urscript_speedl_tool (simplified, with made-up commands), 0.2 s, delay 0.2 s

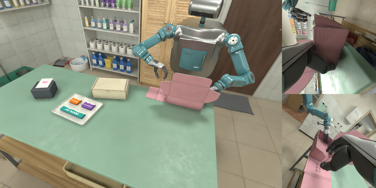R 167 568 906, 29 94 -19, 79 -34 -51, 39, tips 15 20 125, 21 74 125, 4 74 125. L 430 660 724, -28 75 -60, 94 10 -32, 6, tips 15 -37 123, 21 -57 124, 5 -58 124. Base. Camera 1465, 2 63 78, 100 -3 0

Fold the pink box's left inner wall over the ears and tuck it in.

right: speedl(in_tool([0.000, 0.000, 0.000, 0.00, 0.00, 0.00]), a=5)
right: rq_move(150)
right: set_thumb([0.000, 0.000, 0.000])
right: set_index([0.000, 0.000, 0.000])
right: set_middle([0.000, 0.000, 0.000])
left: speedl(in_tool([0.010, 0.002, 0.010, 0.00, 0.00, 0.00]), a=5)
left: rq_move(237)
left: set_thumb([0.000, 0.000, 0.000])
left: set_index([0.000, 0.000, 0.000])
left: set_middle([0.000, 0.000, 0.000])
set_base([0.000, 0.000, 0.00])
